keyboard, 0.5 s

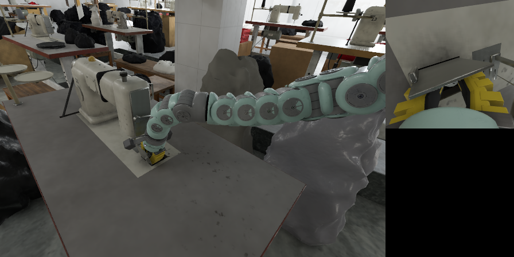R -121 444 505, -26 93 26, -66 -37 66, 20. Camera 458, 3 55 84, 100 -5 0

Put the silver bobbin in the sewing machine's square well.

> a1 f7 w2 z15
